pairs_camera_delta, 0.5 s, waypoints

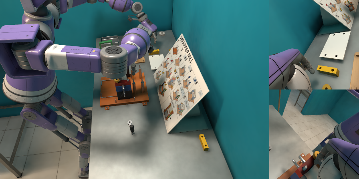R -40 -69 1083, 6 70 72, -90 35 -25, 37, tips 15 9 124, 13 80 125, 7 43 74, -10 40 66. L 105 -327 1443, 8 70 71, -81 -37 45, 36, tips 15 -12 125, 15 -82 126, 6 -43 74, -10 -40 66. Base. Camera 878, -7 -70 -71

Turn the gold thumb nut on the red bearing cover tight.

R: position x=-28 y=+14 z=-9 rotation rx=-0.1 ry=-0.4 rz=-0.6 grip=+1 thumb thumb_x=+0 thumb_y=+0 thumb_z=+0 index index_x=+3 index_y=+4 index_z=+0 middle middle_x=+0 middle_y=+0 middle_z=+0 ring ring_x=+0 ring_y=+0 ring_z=+0 | L: position x=+0 y=+1 z=-2 rotation rx=+0.1 ry=+0.0 rz=+0.0 grip=+1 thumb thumb_x=+0 thumb_y=+0 thumb_z=+0 index index_x=+0 index_y=+0 index_z=+0 middle middle_x=+0 middle_y=+0 middle_z=-1 ring ring_x=+0 ring_y=-1 ring_z=-1 | base forward=+0 left=-1 turn_left=-0.1
